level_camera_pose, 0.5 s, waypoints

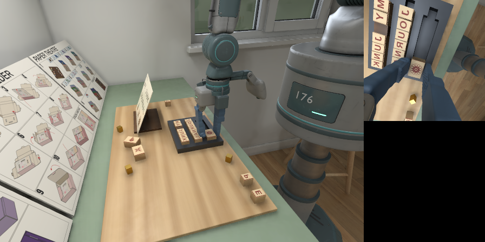R 91 340 507, 0 100 0, 97 0 24, 34. Base. Camera 381, -2 51 86, 100 4 0
R523585377500600500597500524034 B500500500

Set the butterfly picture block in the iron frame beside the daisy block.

R513577374500600500596500472040
